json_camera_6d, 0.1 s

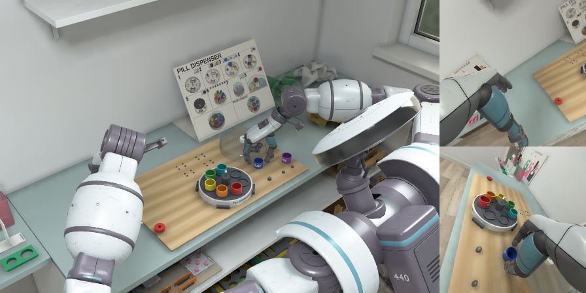R 140 45 1799, 0 81 59, -99 7 -10, 26, tips 21 26 153, 22 91 154, 9 54 93. L -267 118 1289, 0 81 59, 65 45 -61, 119, tips 22 14 152, 30 -130 154, 6 -130 154. Base. Camera 1147, 0 -80 -59
{"right": {"position": [0.140, 0.045, 1.799], "rotation": [0.124, 0.584, -0.802, -0.992, 0.075, -0.099], "gripper": 0.026, "thumb": [0.021, 0.026, 0.153], "index": [0.022, 0.091, 0.154], "middle": [0.009, 0.054, 0.093]}, "left": {"position": [-0.267, 0.118, 1.289], "rotation": [0.760, -0.386, 0.523, 0.650, 0.450, -0.613], "gripper": 0.119, "thumb": [0.022, 0.014, 0.152], "index": [0.030, -0.130, 0.154], "middle": [0.006, -0.130, 0.154]}, "base": [0.000, 0.000, 0.000]}

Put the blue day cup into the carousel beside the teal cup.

{"right": {"position": [0.140, 0.047, 1.799], "rotation": [0.124, 0.585, -0.802, -0.992, 0.075, -0.099], "gripper": 0.020, "thumb": [0.021, 0.031, 0.153], "index": [0.022, 0.087, 0.154], "middle": [0.009, 0.054, 0.093]}, "left": {"position": [-0.267, 0.117, 1.289], "rotation": [0.760, -0.386, 0.522, 0.650, 0.450, -0.612], "gripper": 0.119, "thumb": [0.022, 0.014, 0.152], "index": [0.030, -0.130, 0.154], "middle": [0.006, -0.130, 0.154]}, "base": [0.000, 0.000, 0.000]}
